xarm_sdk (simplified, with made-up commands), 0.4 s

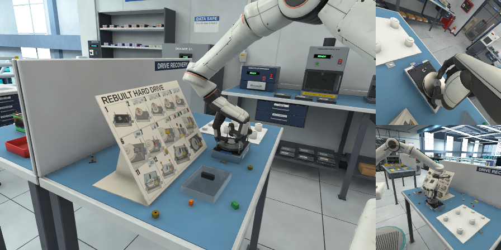R 612 -260 42, -3 -3 -100, -76 -65 4, 10, tips 22 43 155, 29 88 157, 9 61 97, -14 57 87, -30 57 78. Base. Camera 182 433 369, 66 -69 -31, -71 -70 4
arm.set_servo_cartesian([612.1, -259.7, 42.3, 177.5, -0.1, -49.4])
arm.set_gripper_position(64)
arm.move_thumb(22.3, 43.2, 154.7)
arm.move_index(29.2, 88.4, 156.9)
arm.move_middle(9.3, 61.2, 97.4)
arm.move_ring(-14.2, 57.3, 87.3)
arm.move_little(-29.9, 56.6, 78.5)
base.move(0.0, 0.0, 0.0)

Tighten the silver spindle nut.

arm.set_servo_cartesian([614.2, -259.9, 41.2, 177.9, -0.2, -63.8])
arm.set_gripper_position(0)
arm.move_thumb(27.1, 64.7, 144.4)
arm.move_index(29.7, 66.9, 145.6)
arm.move_middle(9.4, 60.9, 92.2)
arm.move_ring(-14.1, 58.2, 82.4)
arm.move_little(-29.9, 57.6, 75.5)
base.move(0.0, 0.1, 0.0)
